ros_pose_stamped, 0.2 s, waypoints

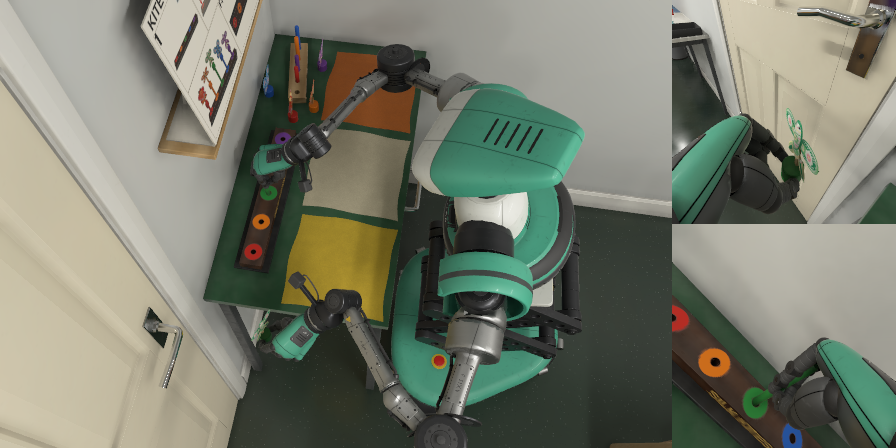R 594 -99 854, 13 -8 -99, 98 15 12, 0, tips 16 43 122, 25 50 126, 5 50 122, -10 43 56, -22 41 51. L 516 304 884, 58 -22 -78, -37 -93 -1, 11, tips 15 -29 124, 15 -65 125, 6 -45 62, -10 -43 56, -22 -42 51. Base. Camera 278 705 2293, 8 -44 -89, -99 -14 -2
right_pose: {position: {x: 0.5944, y: -0.0990, z: 0.8541}, orientation: {x: 0.651, y: 0.755, z: 0.013, w: 0.076}}
right_gripper: {position: 0.0000}
right_thumb: {thumb_x: 0.0162, thumb_y: 0.0427, thumb_z: 0.1215}
right_index: {index_x: 0.0251, index_y: 0.0505, index_z: 0.1257}
right_middle: {middle_x: 0.0048, middle_y: 0.0498, middle_z: 0.1216}
right_ring: {ring_x: -0.0099, ring_y: 0.0426, ring_z: 0.0563}
right_little: {little_x: -0.0220, little_y: 0.0414, little_z: 0.0511}
left_pose: {position: {x: 0.5159, y: 0.3040, z: 0.8839}, orientation: {x: 0.928, y: -0.178, z: 0.323, w: 0.057}}
left_gripper: {position: 0.0105}
left_thumb: {thumb_x: 0.0148, thumb_y: -0.0292, thumb_z: 0.1239}
left_index: {index_x: 0.0150, index_y: -0.0647, index_z: 0.1249}
left_middle: {middle_x: 0.0064, middle_y: -0.0447, middle_z: 0.0624}
left_ring: {ring_x: -0.0101, ring_y: -0.0432, ring_z: 0.0556}
left_little: {little_x: -0.0220, little_y: -0.0422, little_z: 0.0505}
base: {forward: 0.0000, left: 0.0000, turn_left: 0.000}

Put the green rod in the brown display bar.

right_pose: {position: {x: 0.5954, y: -0.0981, z: 0.8528}, orientation: {x: 0.651, y: 0.755, z: 0.016, w: 0.074}}
right_gripper: {position: 0.0444}
right_thumb: {thumb_x: 0.0152, thumb_y: 0.0237, thumb_z: 0.1245}
right_index: {index_x: 0.0206, index_y: 0.0845, index_z: 0.1210}
right_middle: {middle_x: 0.0066, middle_y: 0.0836, middle_z: 0.1245}
right_ring: {ring_x: -0.0099, ring_y: 0.0406, ring_z: 0.0633}
right_little: {little_x: -0.0211, little_y: 0.0397, little_z: 0.0558}
left_pose: {position: {x: 0.5166, y: 0.3041, z: 0.8834}, orientation: {x: 0.929, y: -0.177, z: 0.319, w: 0.056}}
left_gripper: {position: 0.0000}
left_thumb: {thumb_x: 0.0160, thumb_y: -0.0412, thumb_z: 0.1208}
left_index: {index_x: 0.0169, index_y: -0.0528, index_z: 0.1220}
left_middle: {middle_x: 0.0063, middle_y: -0.0447, middle_z: 0.0624}
left_ring: {ring_x: -0.0102, ring_y: -0.0435, ring_z: 0.0555}
left_little: {little_x: -0.0217, little_y: -0.0422, little_z: 0.0505}
base: {forward: 0.0002, left: 0.0001, turn_left: -0.001}
